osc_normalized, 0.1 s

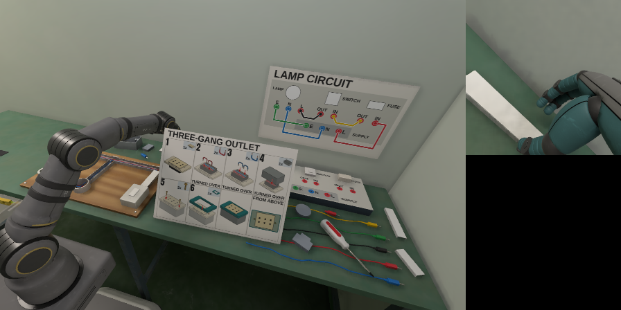R 642 -110 41, 2 0 -100, 100 0 2, 42, tips 13 12 104, 18 66 105, 3 67 105. Base. Camera -103 -515 600, 80 15 -58, 24 -97 8

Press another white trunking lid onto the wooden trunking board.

[0.002, 0.002, -0.041, 0.000, 0.000, 0.000, 0.08, 0.000, 0.000, 0.000, 0.000, 0.000, 0.000, 0.000, 0.000, 0.000, 0.000, 0.000, 0.000]
